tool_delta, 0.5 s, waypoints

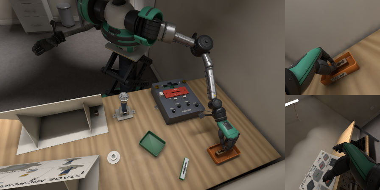R -539 531 795, 49 -16 -86, -87 0 -50, 96, tips 15 -12 123, 21 106 124, 4 106 125, -13 107 122, -28 104 102. L 472 702 286, 16 88 -45, -33 48 81, 0, tips 15 -40 124, 16 -54 125, 7 -45 63, -10 -43 56, -22 -42 51. Base. Camera 744, 6 76 65, 100 -8 0

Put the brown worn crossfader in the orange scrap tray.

R500500500 L500501501t500503500i499496500m500500500r500500500l501502502 B500500500
